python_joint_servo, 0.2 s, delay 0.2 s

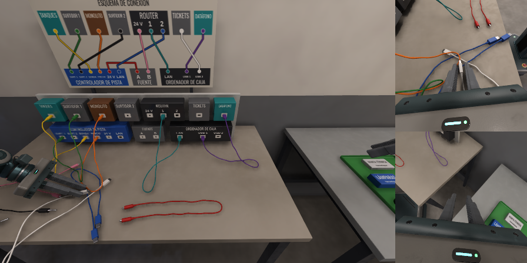R joints 71 96 -58 106 110 -70 -25, 513 -550 244, 47 33 -82, 58 -82 0, 30. L joints 93 78 -118 88 142 -60 -97, 522 455 28, 10 -70 -71, -99 -15 0, 21. Torso joints 648. Base. Head 0 36. Camera 139 0 590, 81 0 -59, 0 -100 0
right.servo_j([1.239, 1.669, -1.015, 1.849, 1.915, -1.219, -0.434])
right.gripper.move(0.030)
left.servo_j([1.626, 1.361, -2.066, 1.534, 2.484, -1.052, -1.691])
left.gripper.move(0.021)
torso.move(0.648)
base.move(0.000, 0.000, 0.000)
head.move(-0.002, 0.628)

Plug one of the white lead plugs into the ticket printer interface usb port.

left.servo_j([1.611, 1.356, -2.066, 1.528, 2.490, -1.042, -1.705])
